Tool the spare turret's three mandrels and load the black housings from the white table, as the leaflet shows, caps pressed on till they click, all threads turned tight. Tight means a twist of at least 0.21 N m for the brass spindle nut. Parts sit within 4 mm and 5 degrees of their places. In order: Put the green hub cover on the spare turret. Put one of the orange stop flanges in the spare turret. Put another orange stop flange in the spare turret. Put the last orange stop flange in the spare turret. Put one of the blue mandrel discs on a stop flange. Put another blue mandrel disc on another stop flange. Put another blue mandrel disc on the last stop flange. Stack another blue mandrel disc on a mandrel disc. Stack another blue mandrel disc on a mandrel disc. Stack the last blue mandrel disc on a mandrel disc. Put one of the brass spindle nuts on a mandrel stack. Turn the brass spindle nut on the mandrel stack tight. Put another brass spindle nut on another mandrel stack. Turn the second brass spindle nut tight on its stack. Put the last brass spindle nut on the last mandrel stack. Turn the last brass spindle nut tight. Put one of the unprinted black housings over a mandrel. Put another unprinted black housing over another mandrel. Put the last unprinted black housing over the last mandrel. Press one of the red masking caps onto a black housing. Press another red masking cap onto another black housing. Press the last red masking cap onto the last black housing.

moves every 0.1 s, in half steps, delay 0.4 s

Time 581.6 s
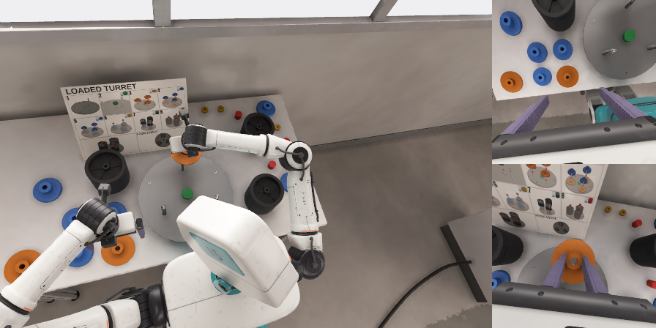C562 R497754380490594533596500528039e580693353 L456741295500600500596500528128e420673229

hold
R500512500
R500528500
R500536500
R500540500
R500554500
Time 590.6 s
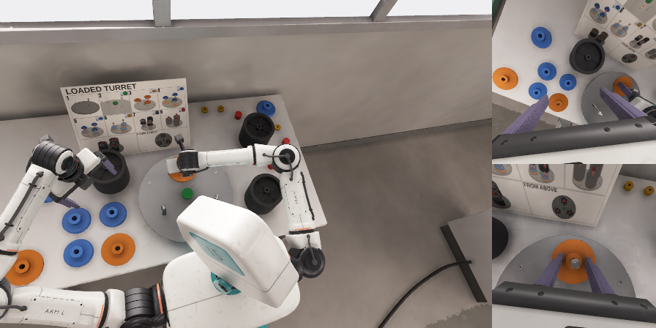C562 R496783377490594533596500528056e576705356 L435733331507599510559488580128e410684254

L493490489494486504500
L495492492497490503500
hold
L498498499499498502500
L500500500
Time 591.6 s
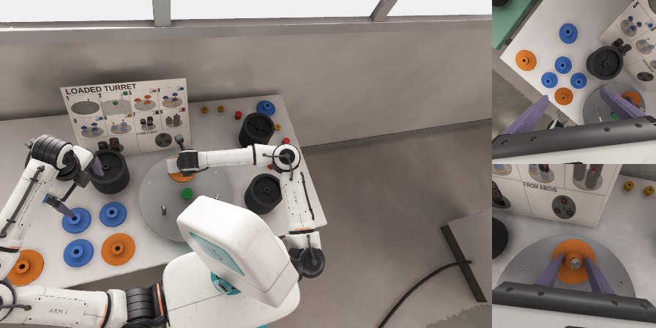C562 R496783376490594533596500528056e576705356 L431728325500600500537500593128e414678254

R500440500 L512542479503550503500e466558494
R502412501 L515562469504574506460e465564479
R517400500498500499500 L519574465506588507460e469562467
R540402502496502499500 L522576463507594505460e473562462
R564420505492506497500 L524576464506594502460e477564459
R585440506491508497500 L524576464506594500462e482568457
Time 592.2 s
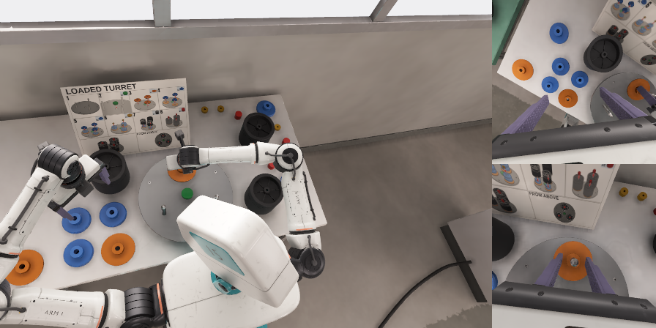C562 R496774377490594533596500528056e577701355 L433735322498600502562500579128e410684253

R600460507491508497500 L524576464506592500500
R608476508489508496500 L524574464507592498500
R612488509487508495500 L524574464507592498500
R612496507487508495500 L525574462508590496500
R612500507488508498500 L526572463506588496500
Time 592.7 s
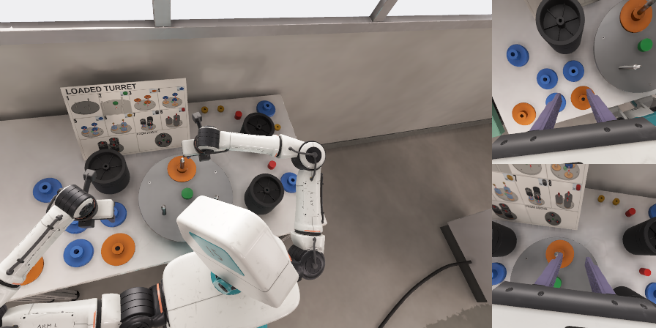C562 R512752378493596528597500524056e589691354 L439756312500599510600500502063e403702242

R611502507488510498500 L526570463506588496500
R612502507487510495500 L520558469504574495500
R611502507487508495500 L513542477501552496500
R610502508488508498500e572516467 L507522488501528498500
R612502509488510498500 L503508492500510500500
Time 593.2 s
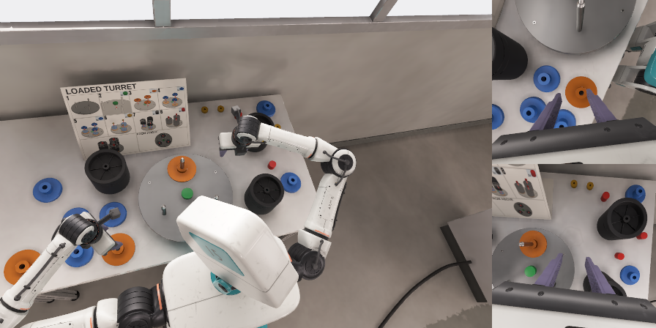C562 R542749380496598518599501517056e615693351 L446776302513598512567500426063e402722229

R611498507488510498500 L501502498
R609498506488508498500
R592500506491506497500 L500500500500500500500
R564502505492504497500
R535500502
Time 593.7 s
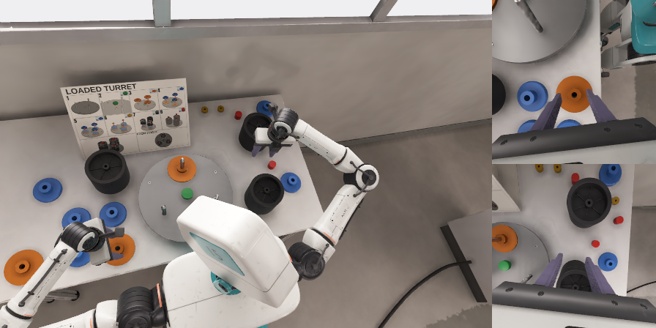C562 R572749382499600507600501509056e636699343 L448784297519598508538500408063e404727224

R515500501499502497500
hold
hold
R499500502500500500500
hold
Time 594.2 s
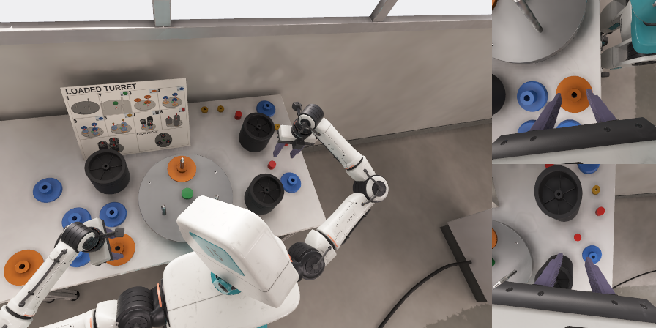C562 R590749383500600500600500505056e646703337 L448784297519598508538500408063e404727224

R498500499 L497514501
L496536500e500494494
L496546500
L498542499
L500528500
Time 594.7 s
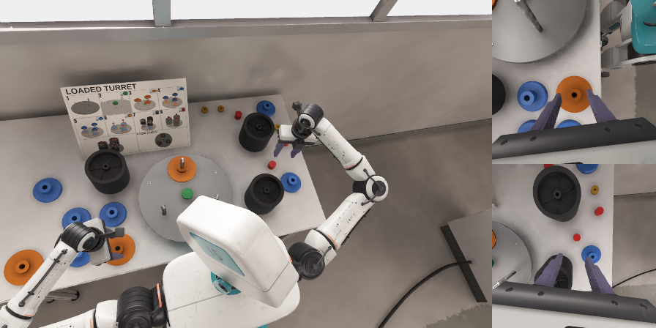C562 R591749383500600500600500504056e645703337 L448785297519598508538500408063e404727224

L500512500
hold
L500500500500500500460
L500500500500500500460
L500500500500500500460
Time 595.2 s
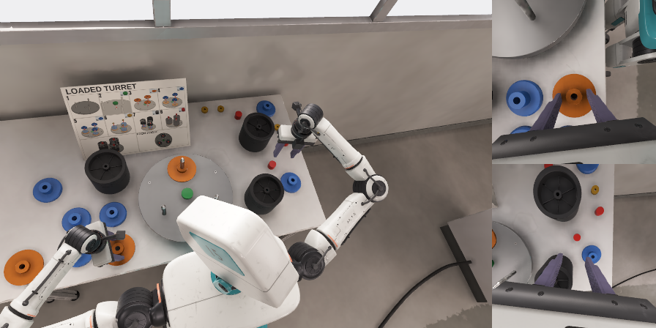C562 R590749383500600500600500504056e645703337 L448794297519598507538500408063e404726224

hold
L500500500500500500460
L500500500500500500461
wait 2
L500482500
L500460500
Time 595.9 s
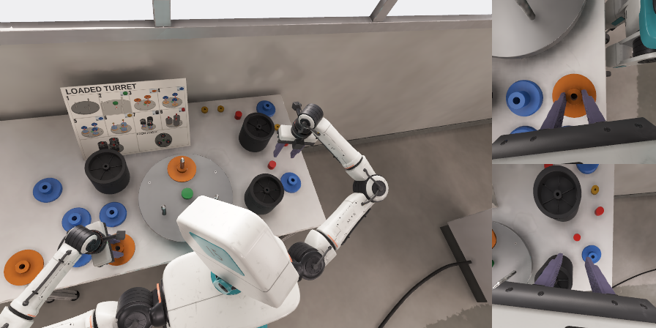C562 R590749383500600500600500504056e645703337 L448794297519598508538500408039e404726224

L502432501
L504410501
L512400507500498500500
L525400513500494500500
L540408523500492500500
L555418531500488500500
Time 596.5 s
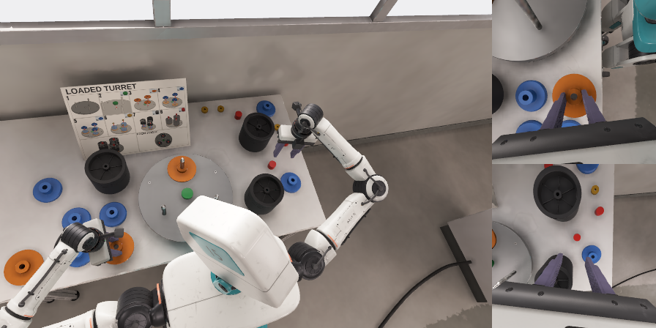C562 R590749383500600500600500504056e645703337 L448784297519598508539500408039e404726224

L567434538498486499500
L578450542501484498500e511416585
L587466547501482498500e521412587
L589476548501480498500
L592486551501480498500
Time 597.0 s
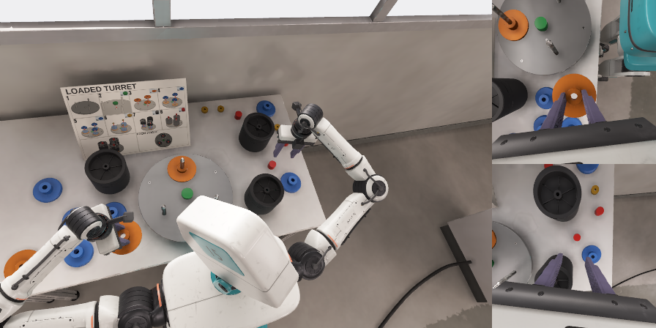C562 R590749383500600500600500504056e645703337 L458759303517598509546500411039e401713237

L592494551503480499500
L592500551503480499500e561438589
L592504551501480496500e570444583
L591504553501480496500e579452580
L591506553501480498500
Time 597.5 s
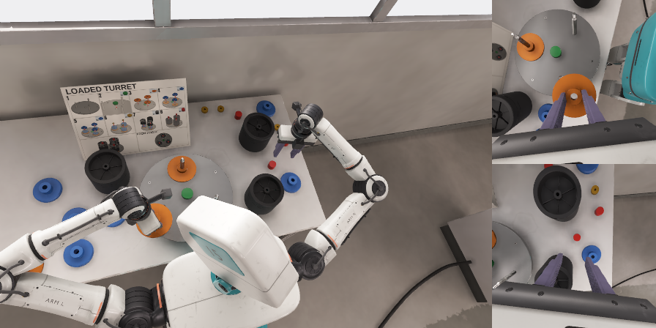C562 R590749383500600500600500504056e645703337 L482752316515598511561500421039e408690263

L592506551503480499500
L592506551503480499500
L591504553503480499500e594480556
L586504551501482498500e592484546
L566504539503486499500
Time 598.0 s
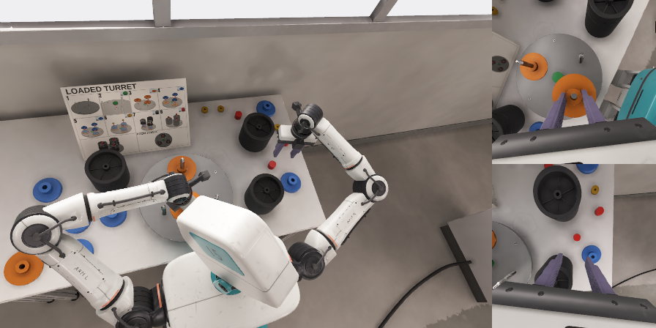C562 R590749383500600500600500504056e645703337 L507753330513598514575500434039e428676287

L542502526503490499500
L518500515
hold
hold
hold
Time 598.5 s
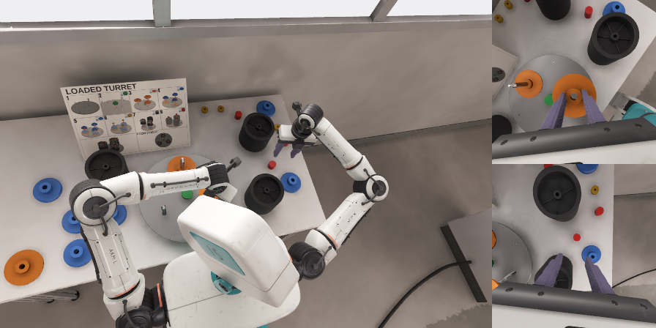C562 R591749383500600500600500504056e645703337 L529755341510598516585500447039e453671302

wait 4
L499498502
hold
hold
hold
L501514498
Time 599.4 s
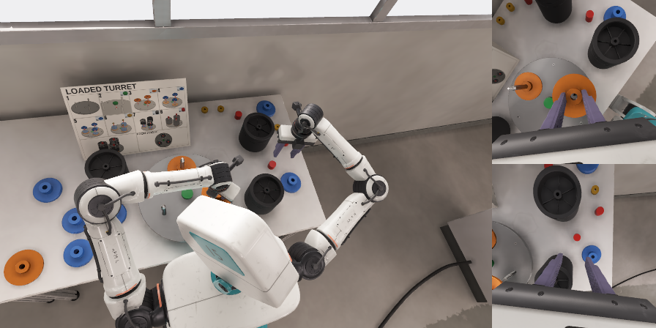C562 R590749383500600500600500504056e646703337 L530755342510598517585500448039e455671303

L503528497
L503536497
L501542498
L500556500e508514514
L500568500e513516516
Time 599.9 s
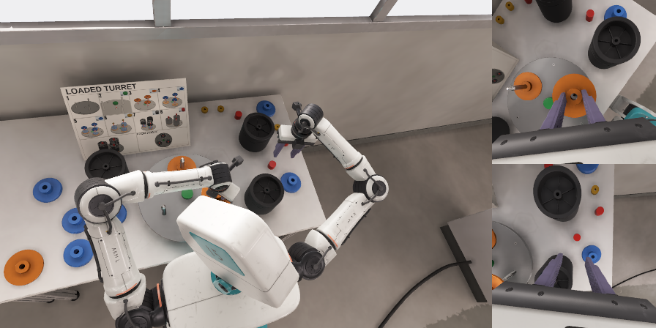C562 R590749383500600500600500504056e646703337 L530757342510598517585500448039e455672303

L501576498e516522521
L500576500e517524523
L500558500
L500536500500500500518
L500516500
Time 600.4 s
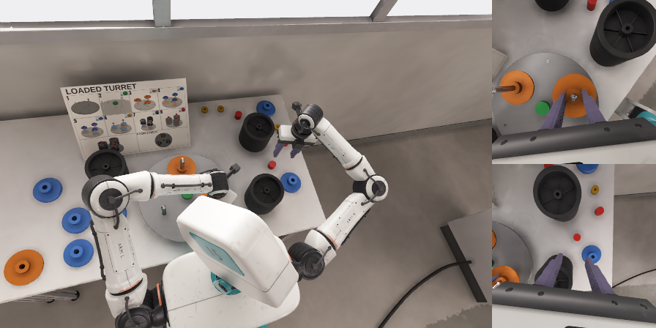C562 R590749383500600500600500504056e645703337 L530772342510598517585500448039e458675307

L500504500
hold
hold
hold
L500480500
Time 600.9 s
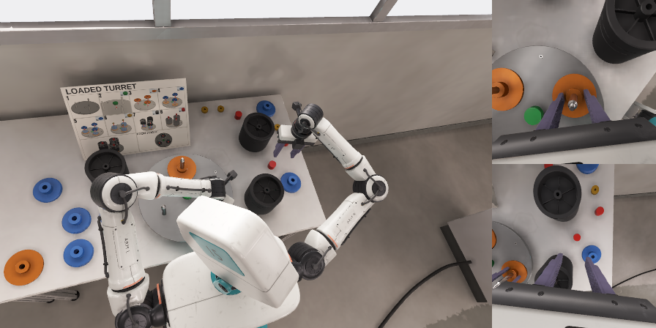C562 R590749383500600500600500504056e645703337 L530783342510598517585500448057e461680312

L498458499
L492428499500498500500
L485406494e469464463
L469402486498496499500e458462453
L448414479497494501506e445470448
L426434470497492501500e433480444
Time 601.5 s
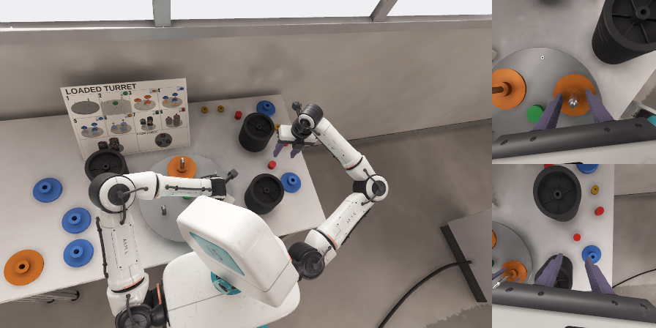C562 R590749383500600500600500504056e645703337 L530779342510598517585500448057e459679310

L411454465497490503500e424490440
L401476462495488502500e421500437
L398492458495488502500
L396504458495488502500
L396512459494488504500
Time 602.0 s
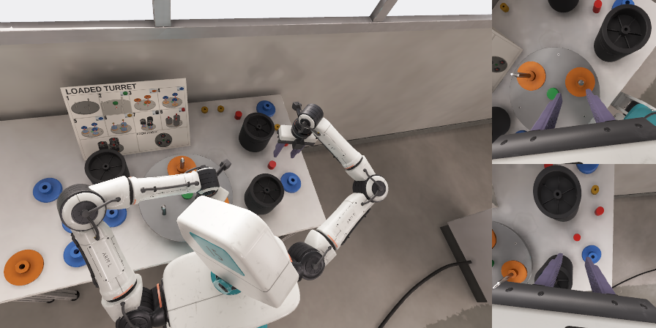C562 R590749383500600500600500504056e645703337 L519756338510598517588500452063e446670297

L396520459494488504500e431534428
L396524459495488502500e435540423
L398526458497488503500e437552421
L398530458496488505500e444560422
L397532460494488504500e451568418
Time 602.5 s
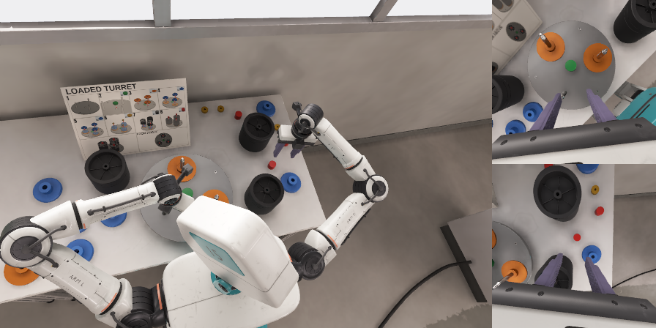C562 R590749383500600500600500504056e645703337 L492753327507599514592499462063e424675279

L397530460495488502500e459576415
L399530461495488502500e466588419
L398530458494486504500e473600422
L398532458494486504500e487596425
L397532460494488504500
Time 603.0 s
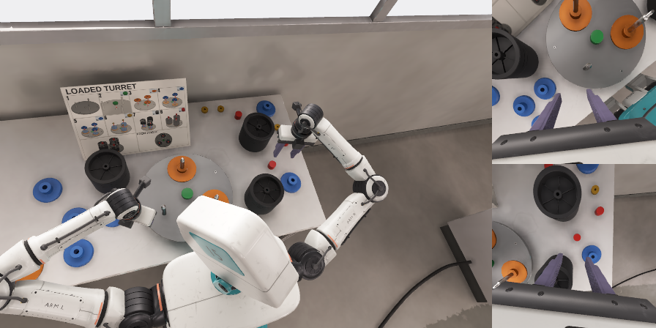C562 R590749383500600500600500504056e645703337 L464760315504599511596499472063e407691256

L397530460496488505500
L397530460495488502500
L398530458495488502500
L398530458494488504500
L396530458494486504500e519524460
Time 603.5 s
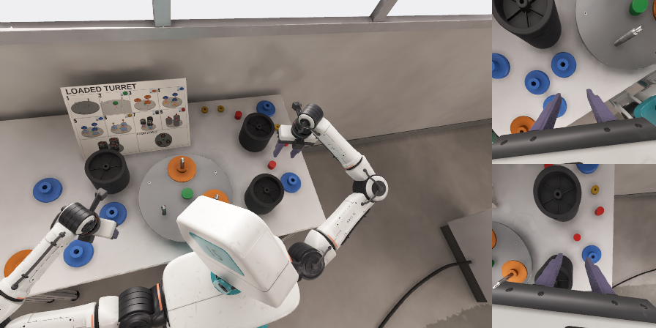C562 R590749383500600500600500504056e645703337 L437768304503600508599499483063e402716233

L396530459495486502500
L396530458495488502500
L397530460494488504500
L397530460494488504500
L401528462495488502500
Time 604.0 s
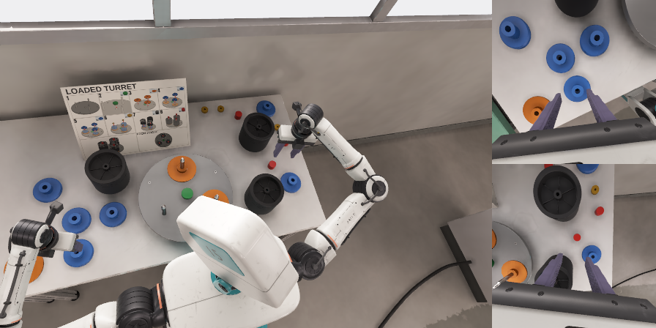C562 R590749383500600500600500504056e645703337 L410776293502600505600499494063e407732219

L422522469497490503500
L448516479
L472508490499498504500
L491502497
hold
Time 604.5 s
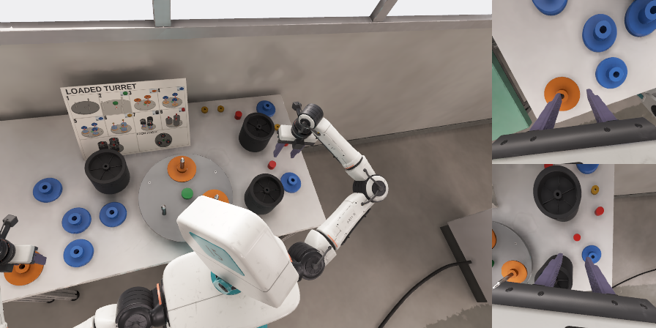C562 R590749383500600500600500504056e645703337 L383784282502600501600498505063e409733213

hold
L499522502
L499544502
L497546501
L498536499
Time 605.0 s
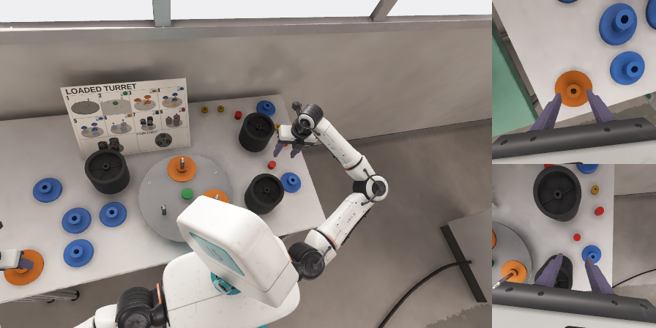C562 R590749383500600500600500504056e645703337 L377785279500600500600500508063e409733213

L500522500
hold
hold
L500498500500500500460
L500498500500500500460
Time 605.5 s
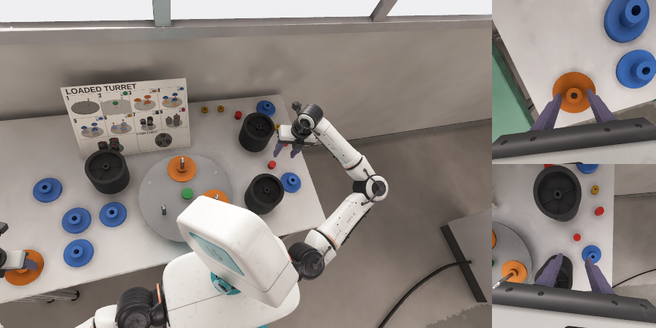C562 R590749383500600500600500504056e645703337 L376794280500600500600500508063e410733213

L499500502500500500460
hold
L500500500500500500460
L501500498500500500461
hold
L500500500
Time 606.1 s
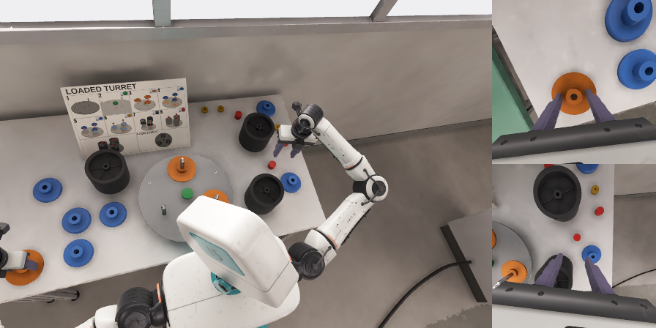C562 R590749383500600500600500504056e645703337 L376795280500600500600500508049e410733212

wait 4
L500482500
L502458501e499504504
L512430507e497504508
L524410511e493496514
L540406519
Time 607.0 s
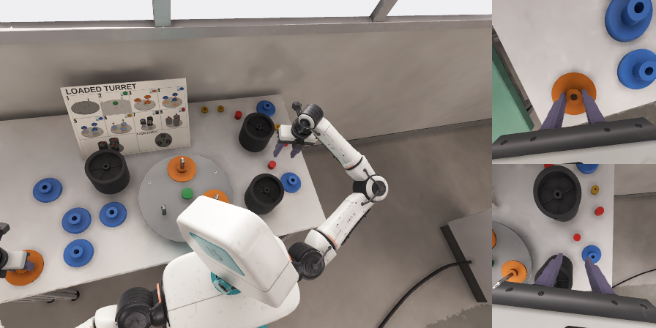C562 R590749383500600500600500504056e645703337 L376795280500600500600500508039e410732212

L554414526
L569428532
L582440537
L589452541
L593464543
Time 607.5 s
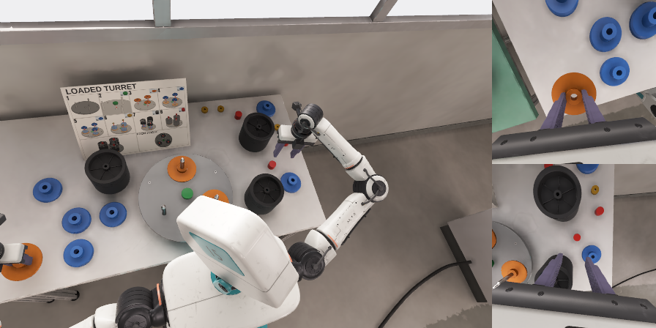C562 R590749383500600500600500504056e646703337 L383774283500600500600500508039e408732215

L597474544
L599480545
L599486545
L600490546
L600492547
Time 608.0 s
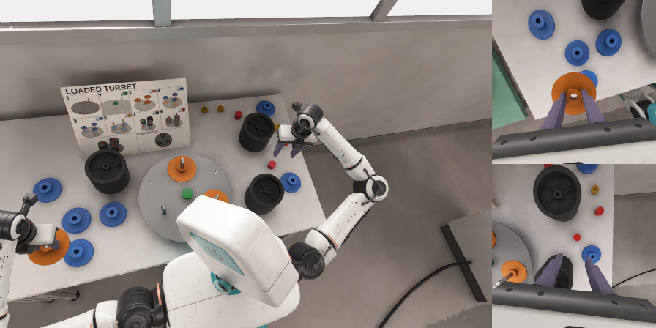C562 R590749383500600500600500504056e645703337 L406761293499600500600501508039e404724224

L600494547e498450574
L600496546e505446579
L600496546e512444583
L600496546e521446589
L600496547e527452593
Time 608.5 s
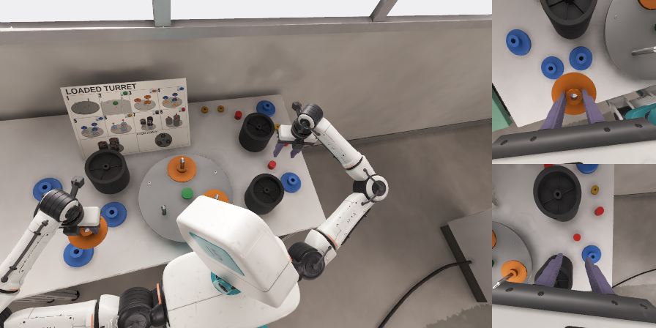C562 R590749383500600500600500504056e645703337 L432757306499600500600501508039e401713239

L602496548e536452594
L602496546e543462597
L600496546
L595496543
L574498536
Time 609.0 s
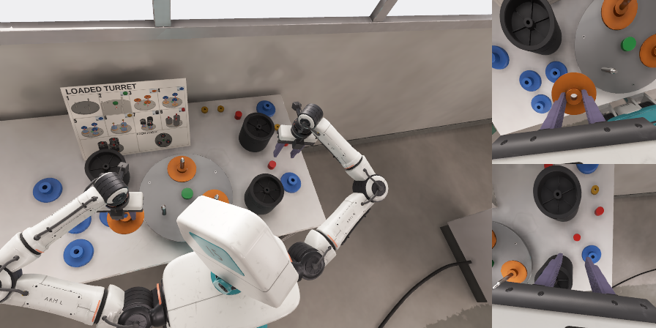C562 R590749383500600500600500504056e645703337 L459756318499600500600501508039e405699263

L550498525
L525498513
hold
L502500501
hold
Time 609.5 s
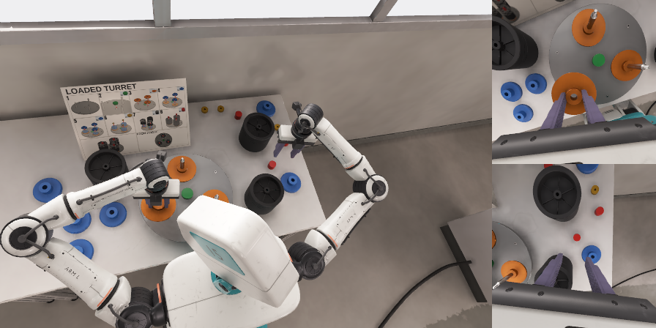C562 R590749383500600500600500504056e645703337 L482755329499600500600501508039e418690287

hold
hold
L501514498
L501528498
L501536498
L501540498e500512506
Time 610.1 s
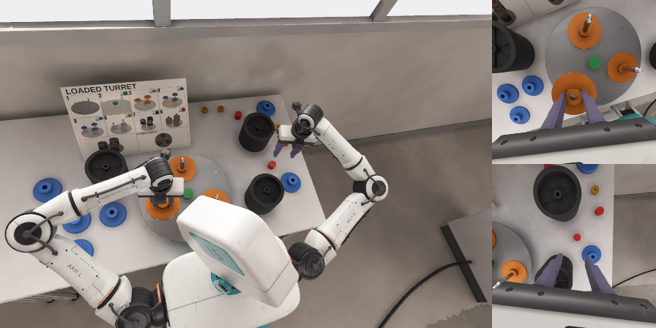C562 R590749383500600500600500504056e645703337 L484755330500600500600500508039e420689289

L501554498e497516508
L500568500e496526511
L500578500e497532514
L500576500e499532515
L500558500
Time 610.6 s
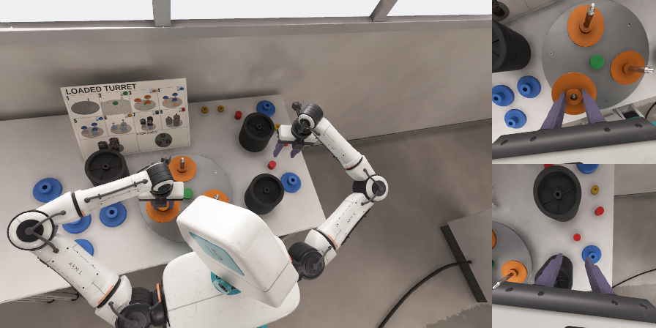C562 R590749383500600500600500504056e645703337 L484765329500600500600500508039e420692290

L500536500500500500518
L500516500
L500504500
hold
hold
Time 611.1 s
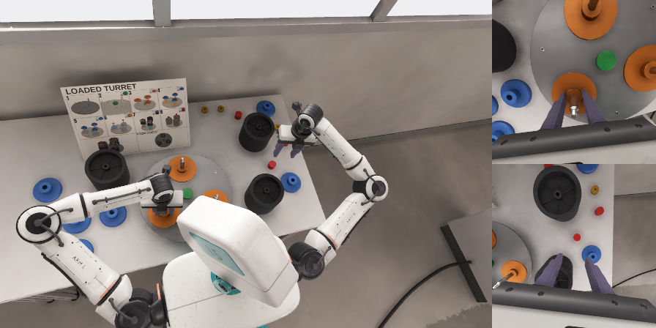C562 R590749383500600500600500504056e645703337 L484783329500600500600500508039e419700294

hold
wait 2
L500480500
L500456500
L500426500
L496406500e500456477
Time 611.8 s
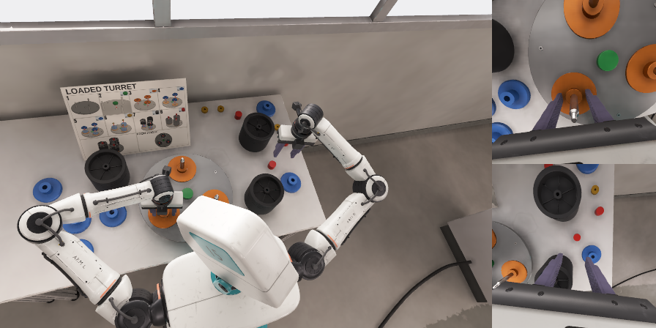C562 R590749383500600500600500504056e645703337 L484784329500600500600500508057e419701295

L479400505
L457406508500500500506
L429430512
L407456515
L395480519
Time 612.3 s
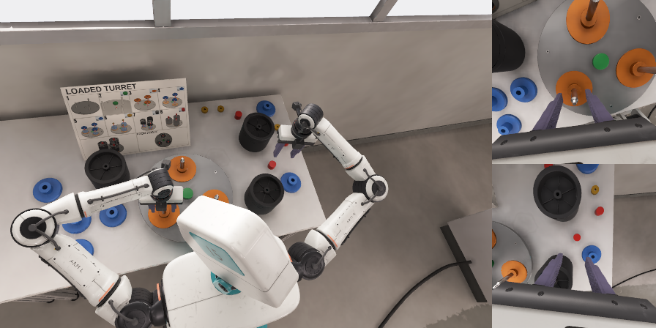C562 R590749383500600500600500504056e645703337 L483770329500600500600500508057e419695291

L391496519e470522455
L391510519e475522459
L391516519e479524465
L391518519e481524470
L391518519e486522476
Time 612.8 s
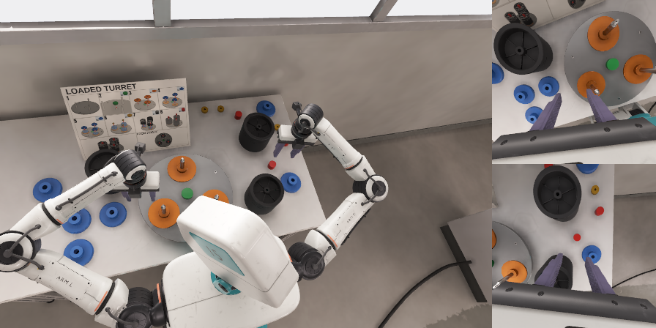C562 R590749383500600500600500504056e645703337 L463753333501600500600499508063e411695278

L391520519e489520483
L391520519e492516486
L392518520
L393520518
L392520520
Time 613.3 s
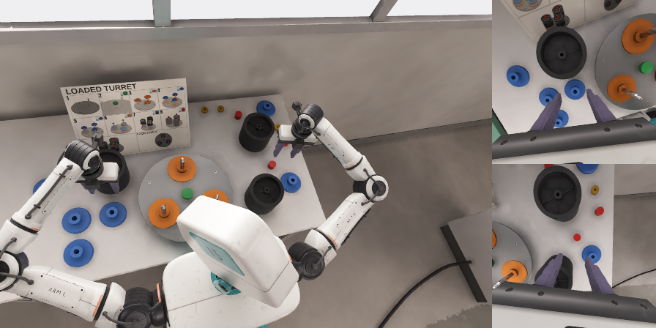C562 R590749383500600500600500504056e645703337 L434756338501600500600499508063e406701269

L392524520
L394532521
L401542521e509510533
L415560518e508514535
L431574515
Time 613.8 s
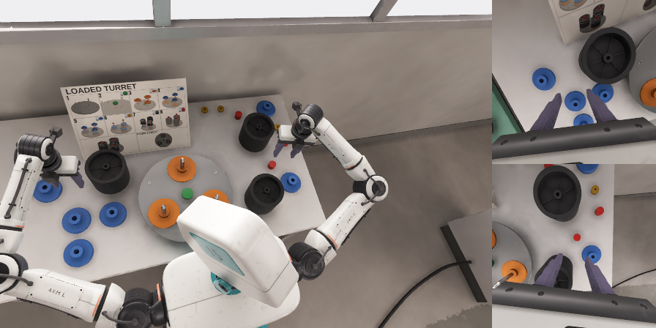C562 R590749383500600500600500504056e645703337 L404761342501600500600499508063e405705268

L458568510
L481552506
L496526505
L499508502
hold
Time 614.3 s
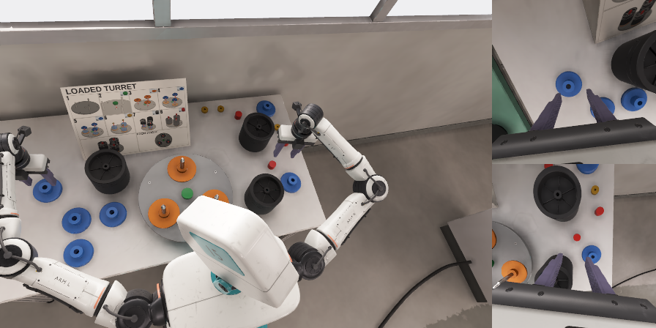C562 R590749383500600500600500504056e645703337 L380775346501600500600499508063e407710277

hold
L500526504
L500550506
L499556504
L499546502
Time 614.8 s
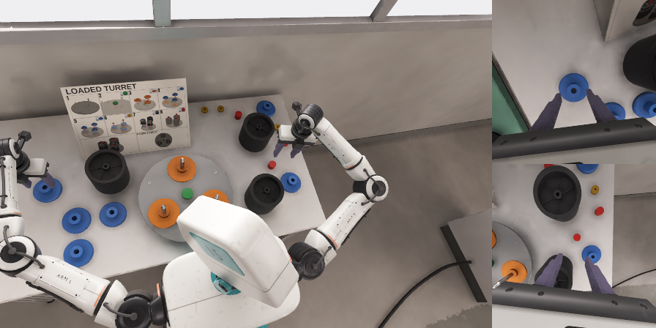C562 R590749383500600500600500504056e645703337 L377782347500600500600500508063e407713278

L500526500
hold
hold
L501500498500500500460
L500500500500500500460
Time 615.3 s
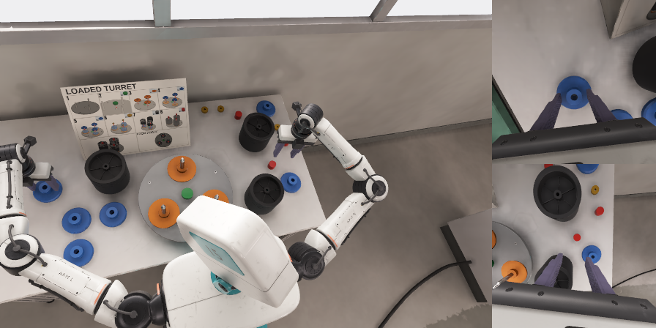C562 R590749383500600500600500504056e645703337 L377792348500600500600500508063e407717279

L500500500500500500460
hold
L500500500500500500460
L500500500500498500490
L500500500500500500490
L500500500500500500490
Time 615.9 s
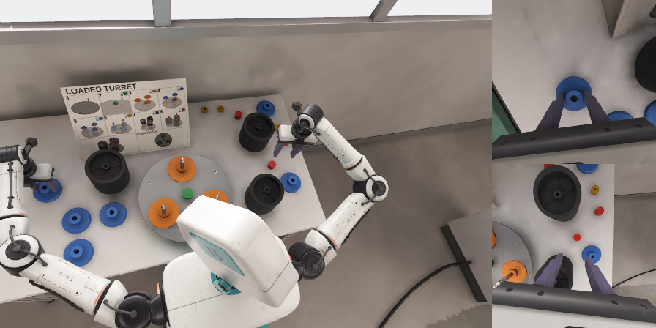C562 R590749383500600500600500504056e645703337 L377793348500600500600500508040e407718279

hold
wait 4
L500484500
L500462500
L504430501e503466499
L512408502
